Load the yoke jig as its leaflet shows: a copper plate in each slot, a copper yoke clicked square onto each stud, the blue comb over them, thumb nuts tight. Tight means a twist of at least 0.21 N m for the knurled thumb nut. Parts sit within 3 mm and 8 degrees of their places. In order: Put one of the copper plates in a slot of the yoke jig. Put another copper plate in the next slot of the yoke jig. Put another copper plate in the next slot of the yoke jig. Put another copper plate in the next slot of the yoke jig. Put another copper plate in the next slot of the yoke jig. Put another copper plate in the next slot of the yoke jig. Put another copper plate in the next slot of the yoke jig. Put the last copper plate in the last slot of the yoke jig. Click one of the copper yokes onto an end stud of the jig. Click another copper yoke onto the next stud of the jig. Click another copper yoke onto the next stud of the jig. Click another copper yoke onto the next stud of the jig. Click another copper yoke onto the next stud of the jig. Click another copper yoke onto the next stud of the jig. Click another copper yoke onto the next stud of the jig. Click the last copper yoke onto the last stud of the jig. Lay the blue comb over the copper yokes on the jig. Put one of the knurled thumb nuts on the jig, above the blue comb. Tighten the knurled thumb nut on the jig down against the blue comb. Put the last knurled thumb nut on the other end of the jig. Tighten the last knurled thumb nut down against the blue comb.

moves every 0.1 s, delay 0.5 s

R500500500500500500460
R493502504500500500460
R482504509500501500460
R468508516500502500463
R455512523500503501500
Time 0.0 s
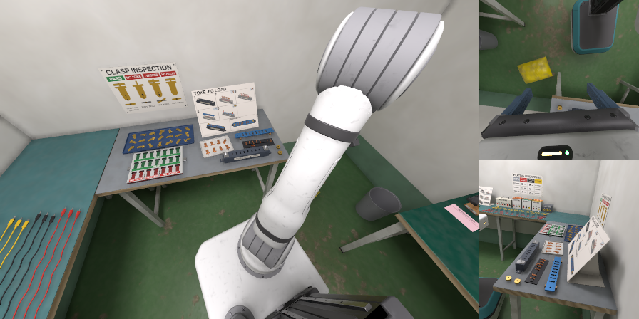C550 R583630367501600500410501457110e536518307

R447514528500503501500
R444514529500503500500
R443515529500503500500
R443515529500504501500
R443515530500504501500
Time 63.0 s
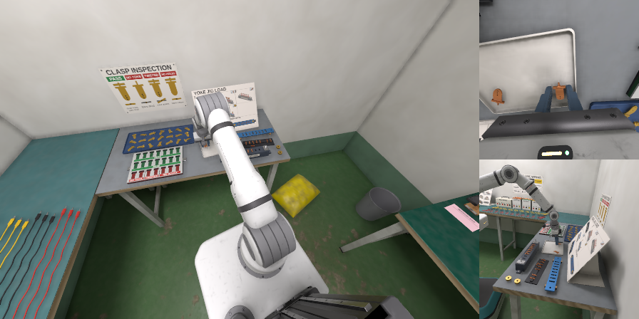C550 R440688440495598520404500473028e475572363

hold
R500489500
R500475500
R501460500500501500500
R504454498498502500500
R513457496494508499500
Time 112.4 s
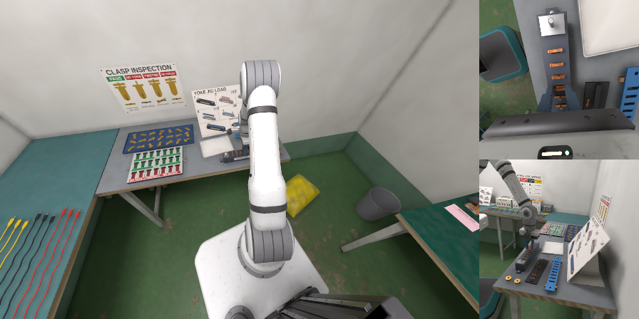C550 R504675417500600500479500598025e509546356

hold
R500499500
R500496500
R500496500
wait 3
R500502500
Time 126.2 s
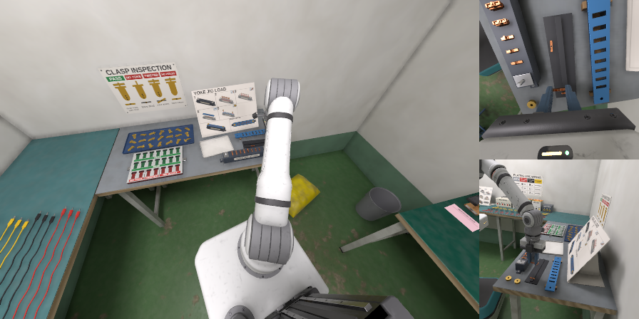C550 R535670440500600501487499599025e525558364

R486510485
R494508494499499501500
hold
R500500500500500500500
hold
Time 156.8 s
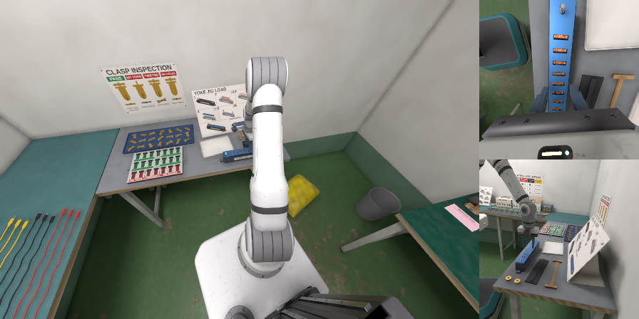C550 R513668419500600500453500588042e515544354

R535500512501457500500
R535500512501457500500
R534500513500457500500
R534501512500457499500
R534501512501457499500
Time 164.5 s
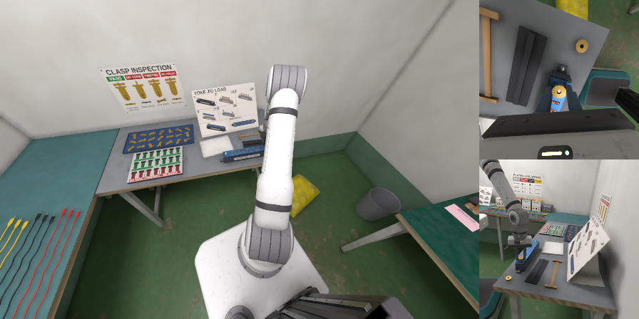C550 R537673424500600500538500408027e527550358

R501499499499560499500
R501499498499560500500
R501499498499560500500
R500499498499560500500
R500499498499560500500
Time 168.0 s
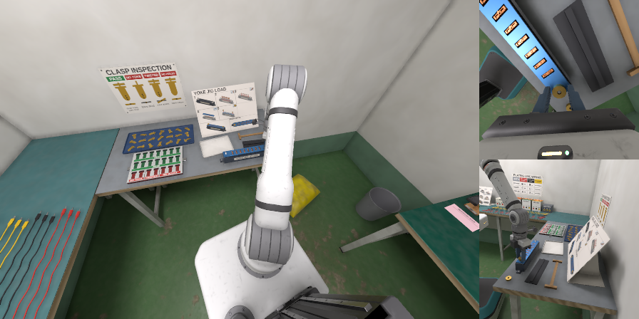C550 R537673424500600500510500600034e527550358

R500500500501443500500
R500499500501443500500
R500499499500443500500
R500500499500443500500
R500500500500443500500
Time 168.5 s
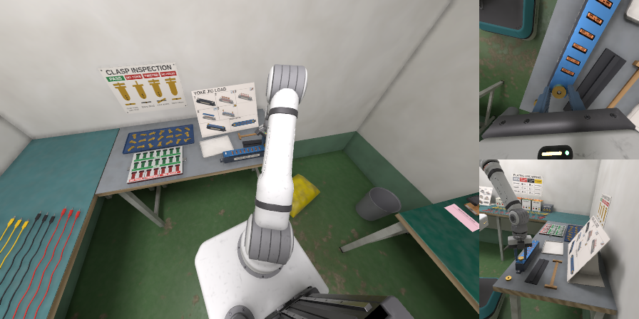C550 R537673424500600500419500558034e527550358

R500500500500443500500
R500500500500443500500
R500500500500443500500
R500499500500443500500
R500499500501444500500
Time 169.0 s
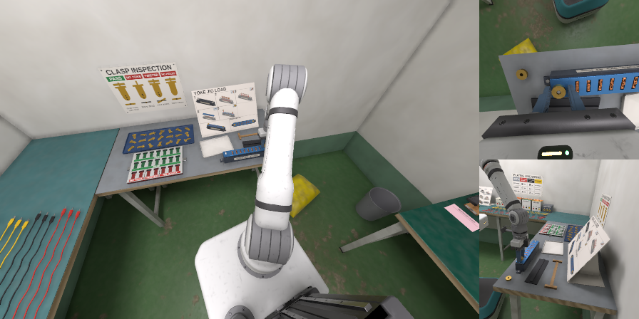C550 R537673424500600500410500457034e527550358

R500500500501444501500
R500500500500443501500
R500500500500443500500
R500500500501447500493
R500500500500466500500
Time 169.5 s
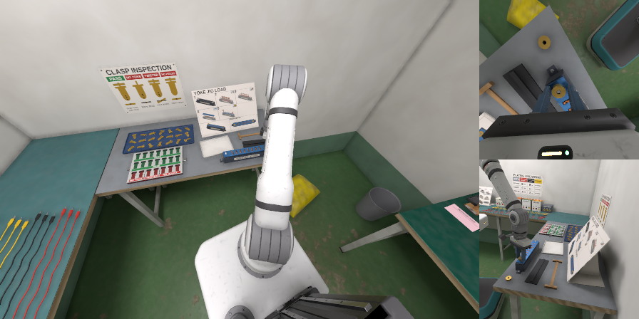C550 R537673424500600500493500400034e527550358

hold
R500500500
R500500500501500500493
hold
hold
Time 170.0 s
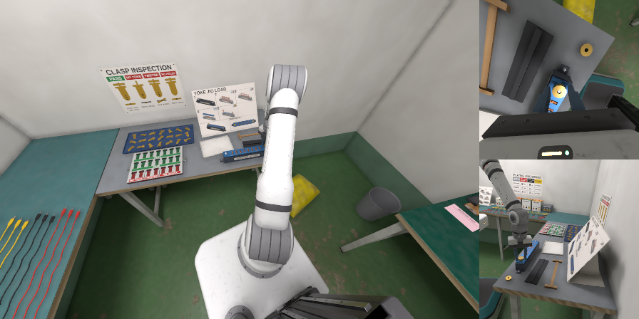C550 R537673424500600500575500434032e527550358

hold
R500500500500525500500
R500500500500550500500
R500500500500559500500
R500500500499560500500
R500500500499560500500
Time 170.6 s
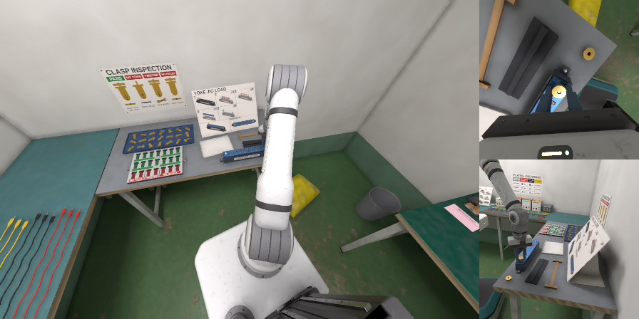C550 R537673424500600500576500435027e527550358

R500500499500560500500
R500500499500560500500
R500500499499560500500
R500500499499560500500
R500500499499560500500
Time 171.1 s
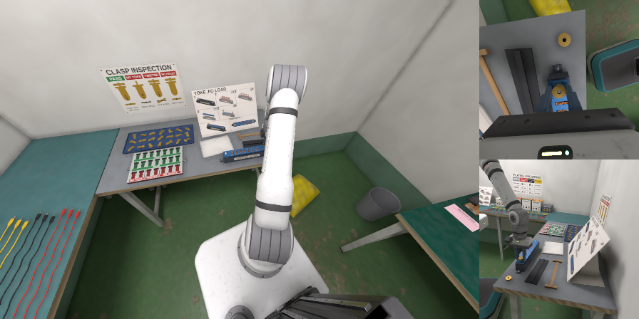C550 R537673424500600500495500400027e527550358

R500500499499560500500
R500500499499560500500
R500500499499560500500
R500500499500560500500
R499500499500560500500
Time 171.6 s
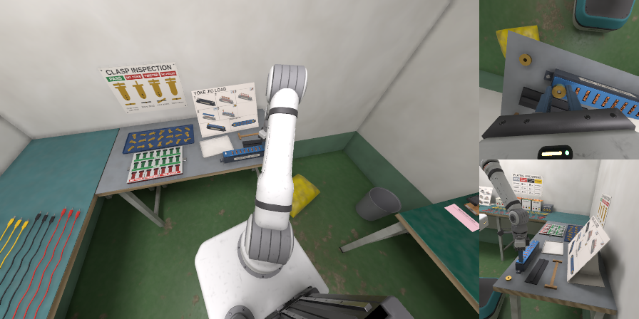C550 R537673424500600501408500460027e527550358

R499500499499560500500
R499500499499560500500
R499500499500560500500
R499500499500560500500
R499500499499560500500
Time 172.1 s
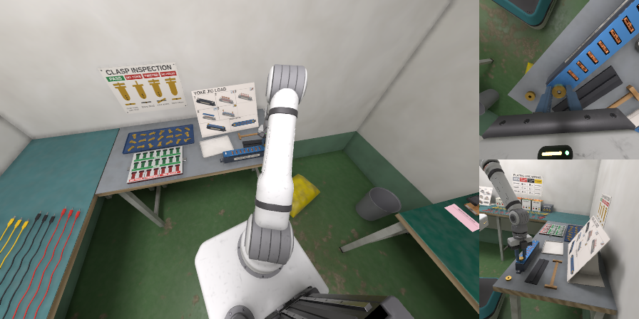C550 R537674424500600500424500565027e527550358

R499500499500560500500
R499500500500560500500
R499500500499560500500
R499500500500557500500
R499500500500543500500
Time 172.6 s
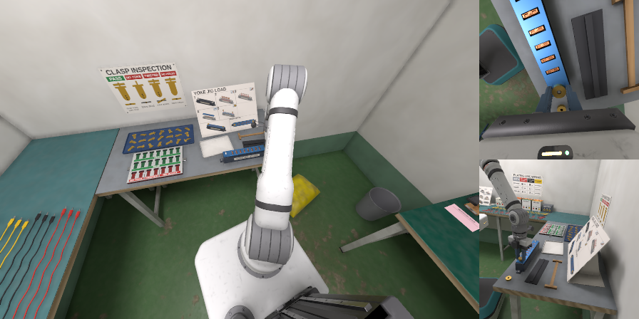C550 R537674424500600500525500597027e527550358

R500500500500528500510
R500500500500514500507
hold
hold
R500499500500496500500
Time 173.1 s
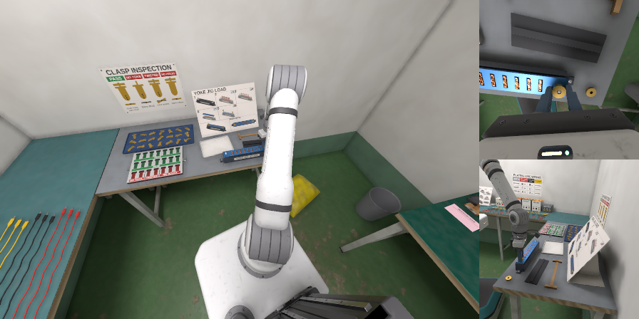C550 R537674424500600500597500525027e526550358

R500499500500477500500
R500500500500455500500
R500500500500445501500
R500500500500443501500
R500499500500443500500
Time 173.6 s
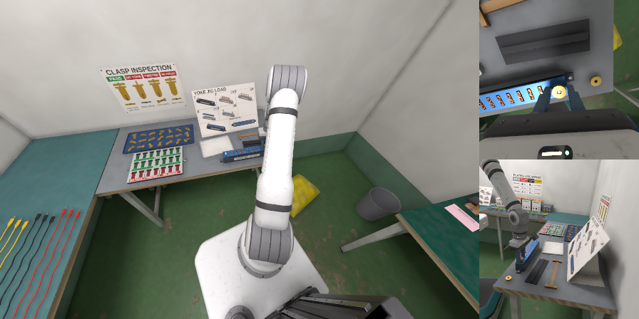C550 R537674424500600500600500508034e527550358

R500500500501443500500
R500500500500443500500
R500500499500444500500
R500500500500444501500
R500499500500443501500
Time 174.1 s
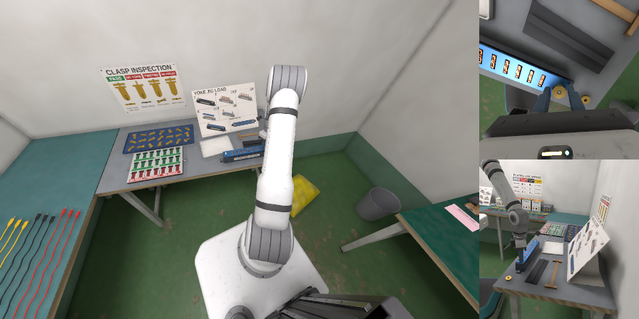C550 R537674424500600500559500581034e527550358

R500499500500443500500
R500500500501443500500
R500500500500443500500
R500500499500443500500
R500500500500443500500
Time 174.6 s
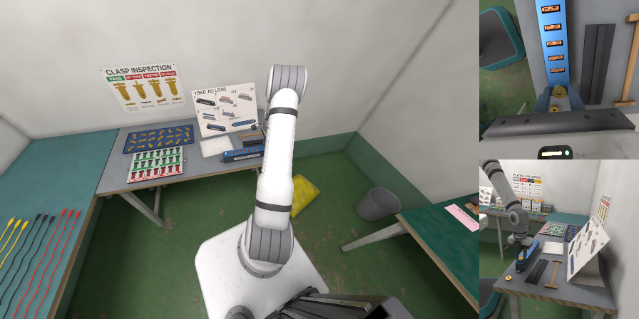C550 R537674424500600500459500591034e527550358

R500500500500443500500
R500500500500443500500
R500500500500443501500
R500499500500443501500
R500499500501444500500
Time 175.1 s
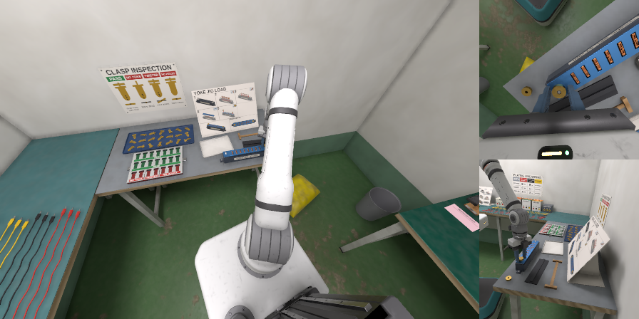C550 R537674424500600500400500509034e527550358

R500500500501444500500
R500500499500443500500
R501500500500443500500
R500500500501443500500
R500500500501443500500
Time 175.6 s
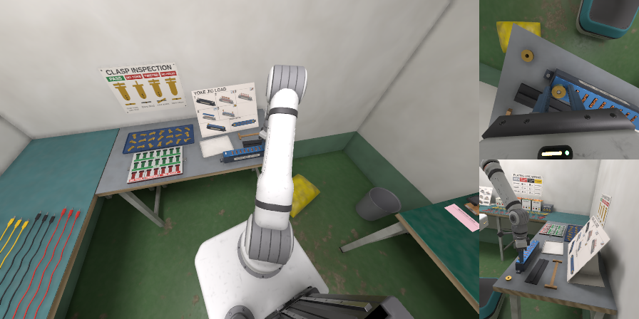C550 R537674424500600500443500417034e527550358

R500499500500447500493
R500499500500467500500
R500500500500488500500
R500500500500498500493
hold
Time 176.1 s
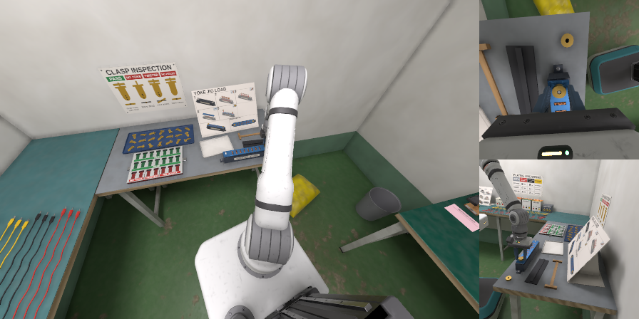C550 R537674424500600500544500410034e527550358

hold
hold
hold
R500500500500525500500
R500500500500550500500
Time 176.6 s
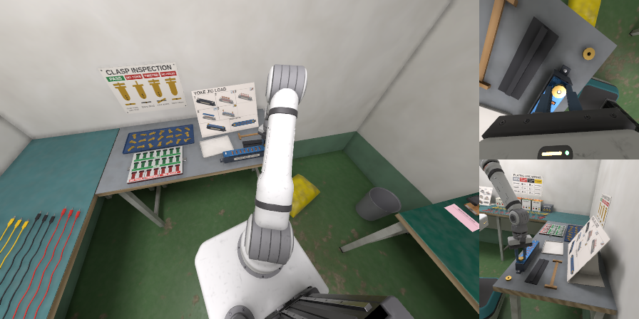C550 R537673424500600500576500435026e527550358

R500500500500559500500
R500500499500559500500
R500500499499560500500
R500500499499560500500
R500500499500560500500
R500500499499560500500
R500500499499560500500
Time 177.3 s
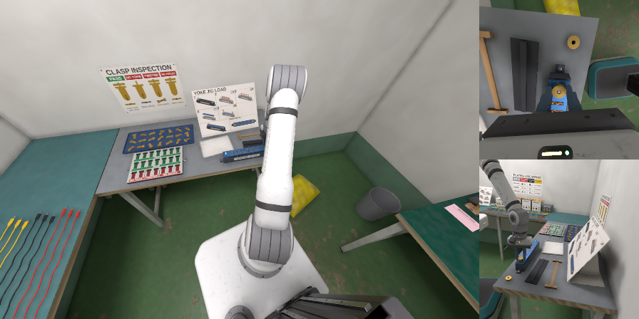C550 R537674424500600500517500402026e527550358

R500500499499560500500
R500500499499560500500
R500500499500560500500
R500500499500560500500
R500500499499560500500
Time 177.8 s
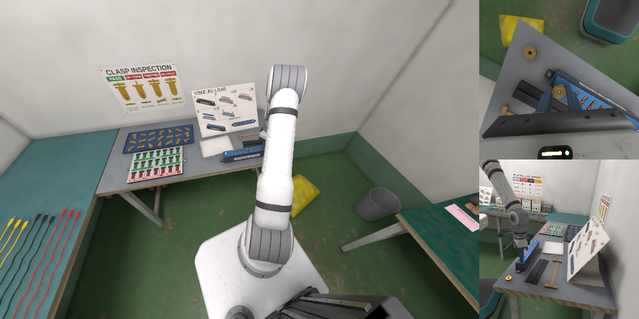C550 R537674424500600500419500441026e527550358

R500500499499560500500
R500500499500560500500
R500500499500560500500
R500500499500560500500
R500500499499560500500
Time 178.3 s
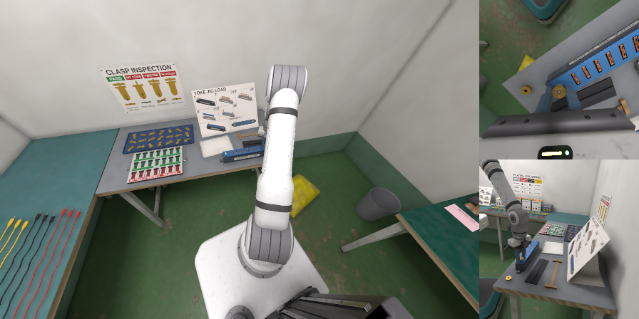C550 R537674424500600500411500546026e527550358

R500500499499560500500
R500500499500560500500
R500500499500560500500
R500500499499560500500
R500500499499557500500
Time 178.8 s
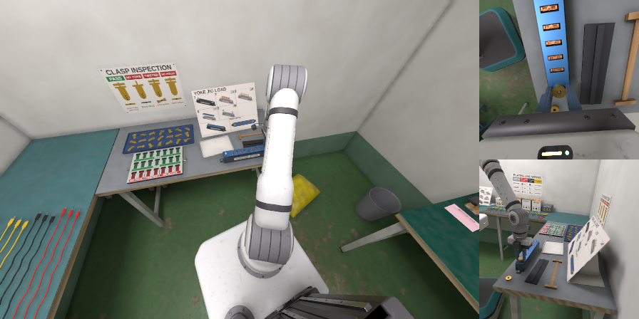C550 R537674424500600500503500600026e527550358

R500500499499543500500
R500500500500528500510
R500500500500514500508
hold
R500500500
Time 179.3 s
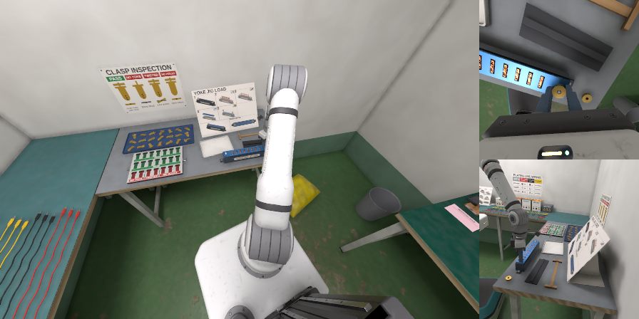C550 R537674424500600500591500542026e527550358

R500500500500496500500
R500500500500477500500
R500500500500455500500
R500499500500445500500
R500499500500443500500
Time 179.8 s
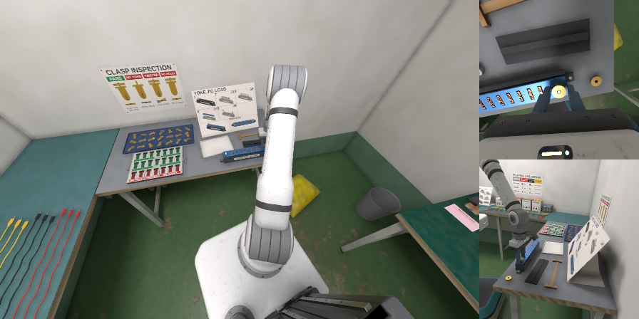C550 R537674424500600500600500507034e527550358

R500500500501443500500
R500500500501443501500
R500499500500443500500
R500499500500443500500
R499500500500443500500
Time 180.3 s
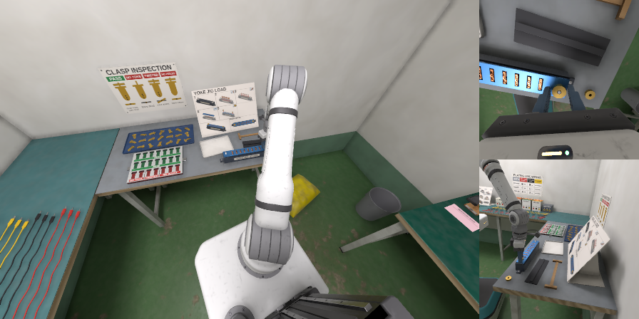C550 R537674424500600500575500566034e527550358

R500500500500444500500
R500500499500444500500
R500500499500443500500
R500500500500443501500
R500500500500443501500
